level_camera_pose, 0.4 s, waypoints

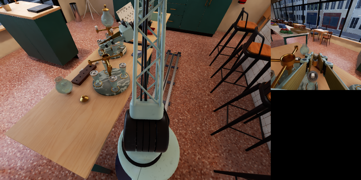R -241 445 790, -89 36 -28, -29 1 96, 22. Base. Camera 727, 0 78 62, 100 0 0
R440611448411536472471501596022 B500500500

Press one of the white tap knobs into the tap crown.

R440611448411536472470500595040
